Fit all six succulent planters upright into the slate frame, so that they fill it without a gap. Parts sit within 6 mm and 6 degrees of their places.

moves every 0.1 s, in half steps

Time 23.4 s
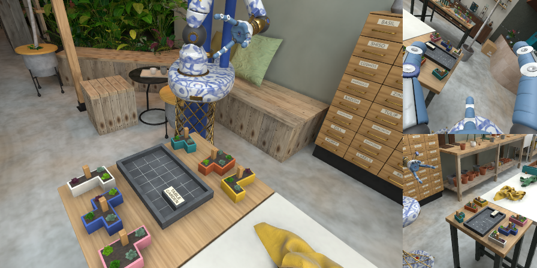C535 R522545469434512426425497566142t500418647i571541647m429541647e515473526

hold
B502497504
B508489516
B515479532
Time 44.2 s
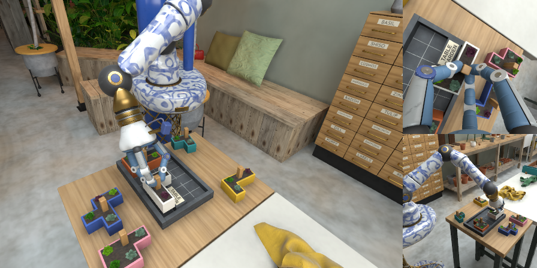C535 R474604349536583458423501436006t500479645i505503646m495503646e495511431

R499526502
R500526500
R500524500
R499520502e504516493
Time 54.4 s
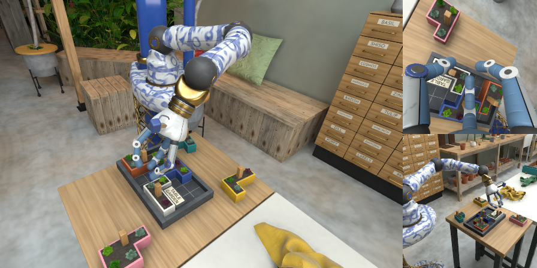C535 R470595349453581465439499579032t500466646i516510646m484509646e529539447

R468524391e435546413
R471530396496498501500
R474532409496498501500
R483532435496498501500
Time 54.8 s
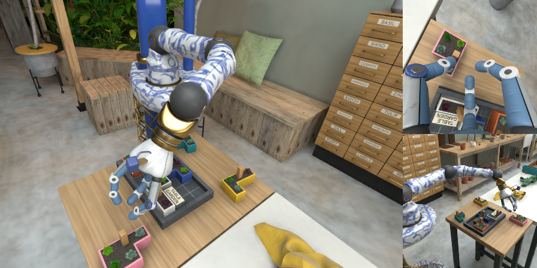C535 R464600327451579464440499580032t500466646i516510646m484509646e514549428

R491528460
R495516482
hold
hold
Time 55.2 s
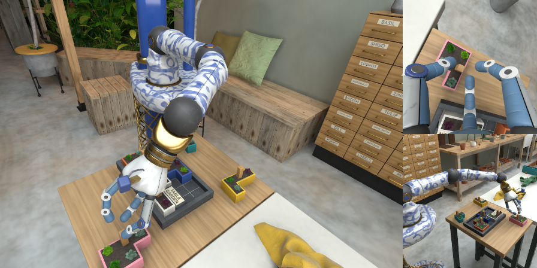C535 R462604321451579463439500579032t500466646i516510646m484509646e508552425

hold
R501512498t500502500i499499500m502499500
R499524498t500504500i497498500m504498500
R499532498t500504500
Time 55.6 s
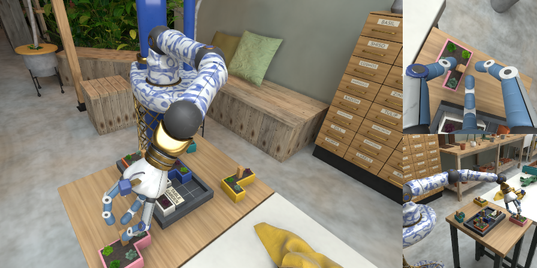C535 R462606321451579463439500579029t500468646i515509646m485508647e508553424

R501534498t500504500i497498500m504498500
R502528501t500504500i497498500m504498500
R499520502t500504500i497498500m504498500
Rt500504500i496498500m505498500
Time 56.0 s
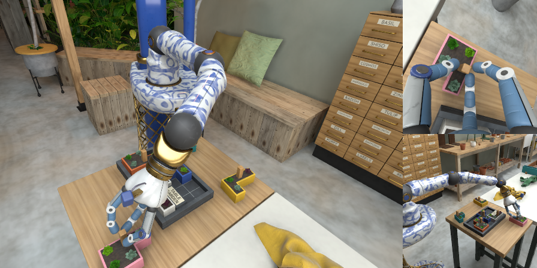C535 R462613321451579462439500579019t500473646i512507646m489506647e508556424

R500502500t500504500i496498500m505497500
Rt500504500i496498500m505497500
Rt500504500i496498500m505497500
Rt500499500i496498500m501499499
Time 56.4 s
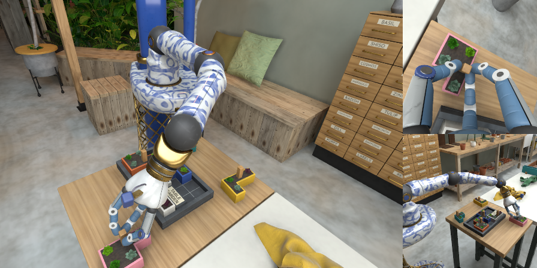C535 R462613321451579462439500579011t500476647i508505647m494504648e508556424

Rt500499500i496497500
Rt500509496i490494493m512493492
Rt500519492i480488484m523487483
R500494500500498500500t500525488i473485476m530483475
R503474505500494500500i474485477
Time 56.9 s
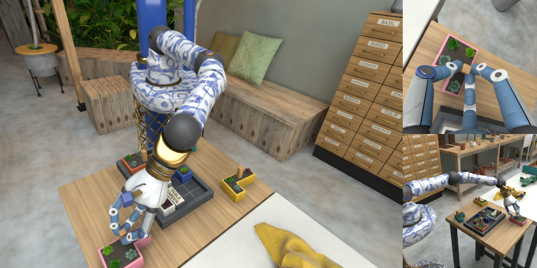C535 R462612321452579462438500578006t500479646i506503646m495503646e508556424

R507450512498486499500m528484476e531466523
R514428525498472499500
R521416537498460499500
R524422546498452499500
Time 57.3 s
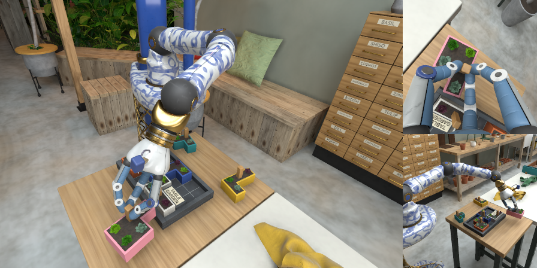C535 R466597327463579450421502561006t500479646i506502646m496503646e517542432

R528434549498448499500e519382557
R526446549498446499500e497382553
R526454549500446500500e474382547
R526462549500446500500e455388541
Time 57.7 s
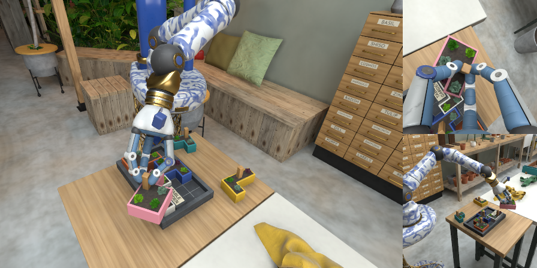C535 R473586337487578439403503524006t500479646i506502646m496503646e517515444

R526470547500444500500e447404535
R524478546500444500500e445424526
R527484545501444498500e448442516
R525492544501444496500e454458508
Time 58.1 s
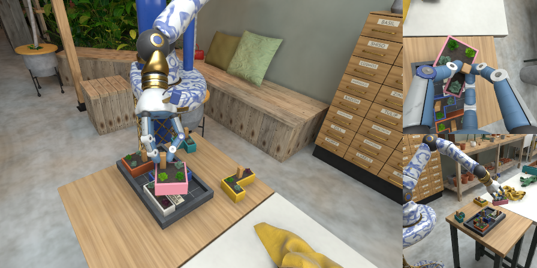C535 R480582348514578439402504482006t500479646i506502646m496503646e505498451

R525500544501444496500
R525512544501444498500
R525524543501446498500
R522550533501456496500
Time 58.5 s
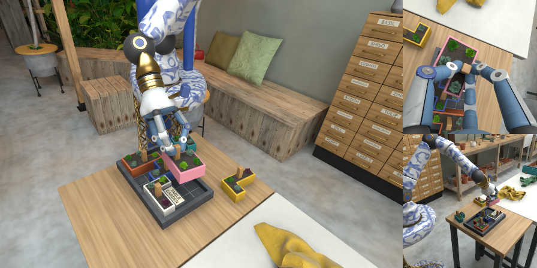C535 R487587358538577449416505445006t500479646i506502646m496503646e497493449

R514572525501468496500e497538451
R505566512502482499500
R501546504
R499524502
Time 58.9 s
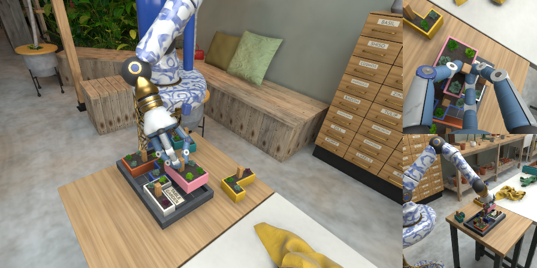C535 R488599360544577454423506436006t500479646i506502646m496503646e498500441

hold
hold
hold
R499504502499502498500
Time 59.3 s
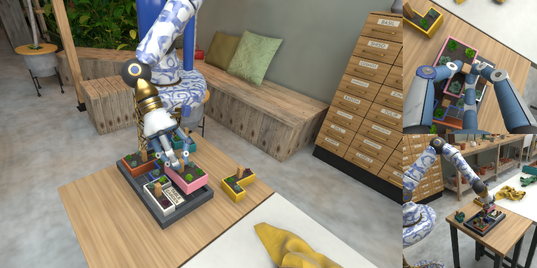C535 R488600360544577454423506436006t500479646i506502646m496503646e498501441

R501514502499504496500
R501520502499502496500
R500524500
R499528502
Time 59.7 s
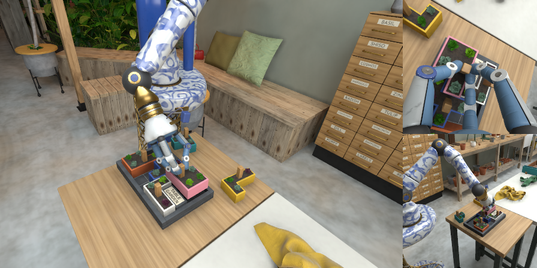C535 R488605360545576453422507437006t500479646i506502646m496503646e498503438

R499532502
R500530500
R500526500
R499514502
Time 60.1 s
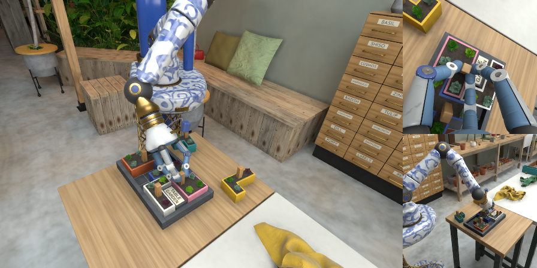C535 R489611360545576453422507437006t500479646i506502646m496503646e498507435

hold
hold
Rt500488500i506504500m494502500
Rt500490498m494503500
Rt500492497i506504500m493503500
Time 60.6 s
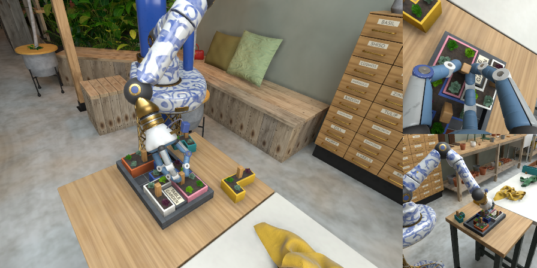C535 R488611360545576453422507437014t500473645i509504645m494504645e498508435

Rt500490499i508506501m493503500
R500500500t500496501i506504501m492504501
Rt500498503m493504501
hold
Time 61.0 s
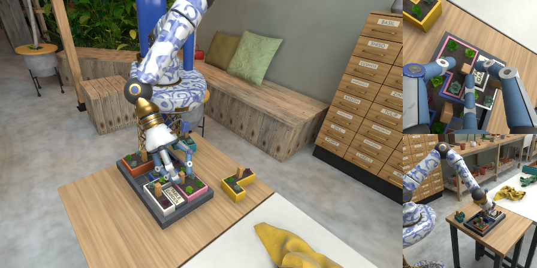C535 R489611360545576453422507437030t500465645i516509646m486508646e498508435

Rm495503501
Rm493503502
Rm492504503
Rm490504503
Rm490504503
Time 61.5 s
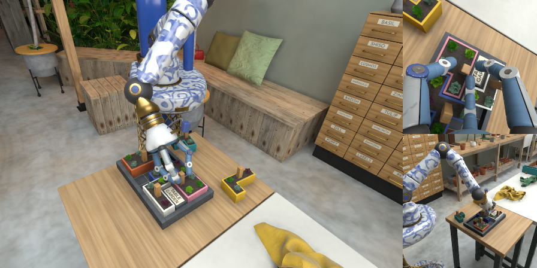C535 R489611360545576453422507437032t500467647i517509646m484510647e498508435

R498498499m490503503
R498476501m491502502e501488511
R499450502m494501502e501470527
R517422505502500501500m502499499e501450548
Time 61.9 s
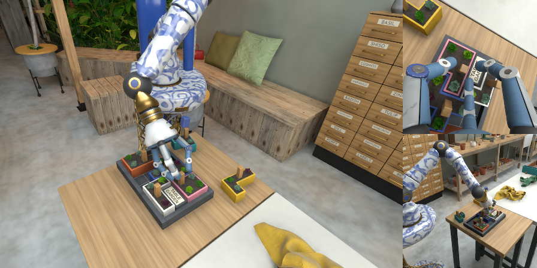C535 R489606360545576453422507438037t500467647i517509646m475512649e498504438

R537412508501502502500m507498498e506440566
R572442518502504507500m507498498e525454572
R601484526504506509500e545476569
R615510528504508509500m503499499e553492561
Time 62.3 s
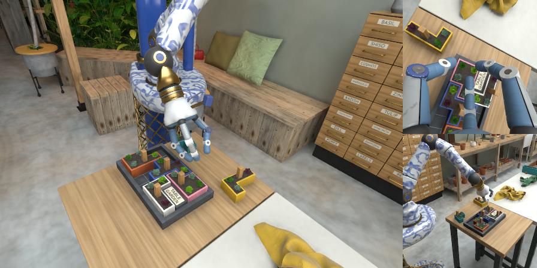C535 R503594364540579453420505440033t500467647i517509646m482510647e503495453

R614522530502508509500e553504555
R604530529502508509500e550514543
R590536526502506507500e545522531
R564534518503504505500
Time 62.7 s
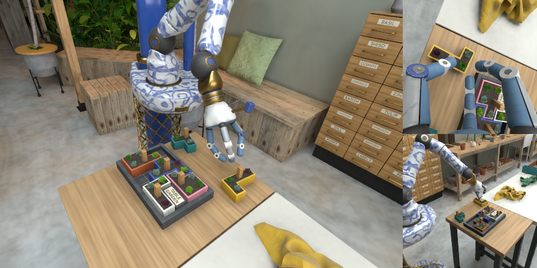C535 R526600370532582453417501445032t500467647i517509646m483510647e514498462

R537528510
R515516504
hold
R500500500
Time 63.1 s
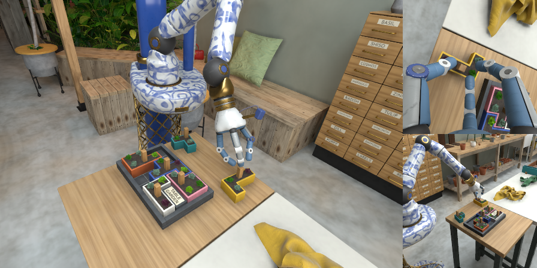C535 R531604372531583453416500446032t500467647i517509646m483509647e517500463

hold
R498502499t500503500i498499500m503499500
R499510498499500502500t500505500i496498500m505497500
R499522498t500505500
